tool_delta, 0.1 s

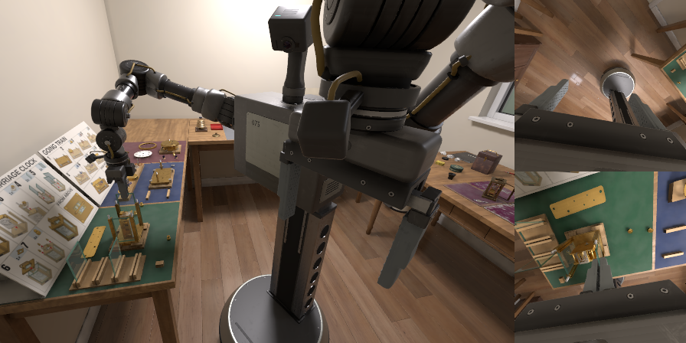R -446 480 719, -1 100 0, -21 0 98, 2. L 85 169 193, 0 100 0, -67 0 74, 110. Base. Camera 647, 2 46 89, 100 -5 0

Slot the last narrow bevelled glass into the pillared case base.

R500500525500500500501 L500500500 B500500500
